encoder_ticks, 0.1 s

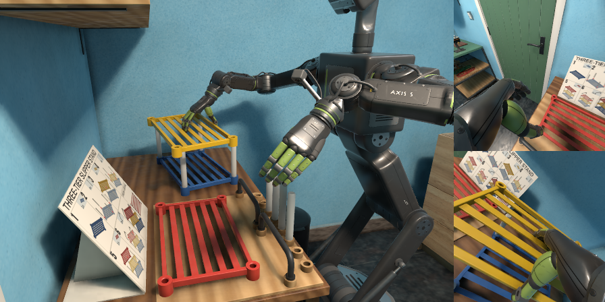R joints 51 65 -46 105 63 -66 22, 517 -326 231, 1 0 -100, 98 22 0, 96, tips 16 -20 118, 21 116 118, 3 113 122, -13 115 117, -28 102 104. L joints 66 87 -61 131 49 -69 112, 464 347 321, 43 -36 -83, -64 -77 0, 76, tips 15 -1 125, 21 -92 125, 4 -92 126, -13 -92 122, -27 -94 107. Torso joints 460. Base. Camera 715 956 591, -22 -92 -34, -97 24 -2
2627,2790,1521,3246,2768,1299,2296,96,16,-20,118,21,116,118,3,113,122,-13,115,117,-28,102,104,2794,3035,1350,3535,2608,1267,3326,76,15,-1,125,21,-92,125,4,-92,126,-13,-92,122,-27,-94,107,460,0,0,2048

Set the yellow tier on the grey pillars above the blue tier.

2630,2786,1521,3247,2765,1296,2298,96,13,9,124,20,90,125,4,98,124,-12,106,120,-28,101,104,2792,3037,1348,3529,2609,1275,3323,76,15,-2,124,21,-92,125,4,-92,126,-13,-92,122,-27,-94,108,460,-14,-47,2047
